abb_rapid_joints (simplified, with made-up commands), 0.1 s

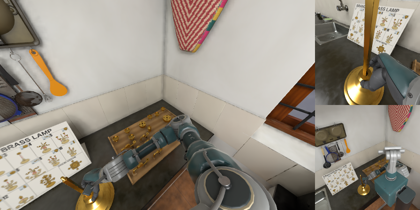R joints 57 38 -93 117 23 -41 90, 415 96 97, -16 51 -85, 94 35 3, 29, tips 14 15 125, 15 75 126, 6 44 65, -10 42 58, -22 41 52. Torso joints 861. Base. Head -40 38. Camera 120 -59 700, 60 -51 -62, -64 -77 0
MoveAbsJ [56.6,38.0,-93.5,117.0,22.6,-40.9,89.5], v10, fine, tool0;
g_MoveTo 29.2;
Set_thumb [14.2,15.4,124.6];
Set_index [15.3,75.4,125.8];
Set_middle [6.2,43.9,64.8];
Set_ring [-10.4,41.6,57.6];
Set_little [-21.8,40.9,52.1];
Set_torso [861.4];
Set_base [0.0,0.0,0.0];
Set_head [-40.0,37.9];

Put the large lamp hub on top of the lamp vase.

MoveAbsJ [57.9,39.6,-93.7,117.9,24.0,-40.7,88.5], v80, fine, tool0;
g_MoveTo 50.7;
Set_thumb [15.2,-1.3,124.6];
Set_index [15.3,92.5,125.8];
Set_middle [6.2,43.4,72.5];
Set_ring [-10.4,40.4,62.6];
Set_little [-21.4,39.5,56.5];
Set_base [-0.2,0.1,0.0];
